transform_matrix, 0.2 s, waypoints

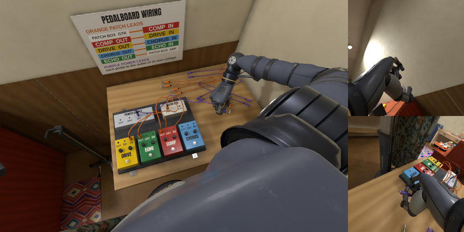R 276 -438 127, -31 -4 -95, -14 99 0, 0, tips 18 36 106, 21 56 108, 6 45 62, -10 43 56, -22 42 51. L 522 285 437, 86 0 -51, -51 0 -86, 33, tips 16 -14 110, 15 -80 110, 6 -43 74, -10 -40 66, -21 -39 60. Base. Head -35 60. Camera 104 -38 740, 40 -28 -87, -58 -82 0
right matrix: -0.941 -0.139 -0.307 0.276 -0.134 0.990 -0.039 -0.438 0.310 0.005 -0.951 0.127; gripper: 0.000; thumb: 0.018 0.036 0.106; index: 0.021 0.056 0.108; middle: 0.006 0.045 0.062; ring: -0.010 0.043 0.056; little: -0.022 0.042 0.051
left matrix: -0.001 -0.505 0.863 0.522 -1.000 -0.001 -0.002 0.285 0.001 -0.863 -0.505 0.437; gripper: 0.033; thumb: 0.016 -0.014 0.110; index: 0.015 -0.080 0.110; middle: 0.006 -0.043 0.074; ring: -0.010 -0.040 0.066; little: -0.021 -0.039 0.060
base: 0.000 0.000 0.000
head: -0.615 1.055

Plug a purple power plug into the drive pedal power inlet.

right matrix: -0.968 -0.096 -0.231 0.312 -0.094 0.995 -0.020 -0.440 0.232 0.003 -0.973 0.166; thumb: 0.020 0.050 0.098; index: 0.022 0.043 0.099; middle: 0.006 0.045 0.063; ring: -0.010 0.042 0.056
left matrix: -0.001 -0.506 0.863 0.522 -1.000 -0.001 -0.002 0.285 0.002 -0.863 -0.506 0.437; index: 0.015 -0.081 0.110; ring: -0.010 -0.040 0.065
